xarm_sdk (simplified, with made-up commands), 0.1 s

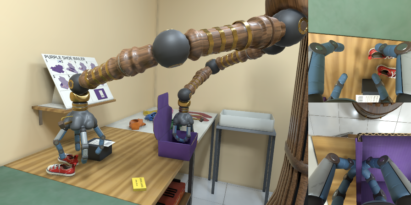R 530 -129 28, 0 -2 -100, 66 75 -1, 11, tips 0 -18 171, 14 2 169, 4 12 168, -13 -6 168. L 794 474 113, 0 0 -100, 64 77 0, 117, tips 0 69 179, 69 0 179, 0 -68 179, -68 0 179. Base. Camera 189 1184 471, 37 -91 -16, -92 -38 3
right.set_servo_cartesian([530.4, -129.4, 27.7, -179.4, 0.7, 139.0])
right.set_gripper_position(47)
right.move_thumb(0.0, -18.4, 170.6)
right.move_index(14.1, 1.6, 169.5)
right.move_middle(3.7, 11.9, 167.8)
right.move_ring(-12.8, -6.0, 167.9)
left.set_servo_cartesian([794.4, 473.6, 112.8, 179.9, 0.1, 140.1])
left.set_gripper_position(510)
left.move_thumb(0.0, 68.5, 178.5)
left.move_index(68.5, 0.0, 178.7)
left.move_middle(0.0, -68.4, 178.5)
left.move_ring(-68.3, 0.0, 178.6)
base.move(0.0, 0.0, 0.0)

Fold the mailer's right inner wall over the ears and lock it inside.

right.set_servo_cartesian([532.7, -129.3, 26.1, -179.3, 0.6, 138.9])
right.set_gripper_position(0)
right.move_thumb(0.0, -11.1, 166.3)
right.move_index(-1.3, -0.3, 158.4)
right.move_middle(-0.2, -1.5, 158.8)
right.move_ring(0.9, -3.3, 159.0)
left.set_servo_cartesian([796.9, 473.1, 110.2, 180.1, -0.1, 140.1])
left.set_gripper_position(512)
left.move_thumb(0.0, 68.7, 178.3)
left.move_index(68.6, 0.0, 178.7)
left.move_middle(0.0, -68.5, 178.5)
left.move_ring(-68.7, 0.0, 178.6)
base.move(28.8, 0.0, 0.0)
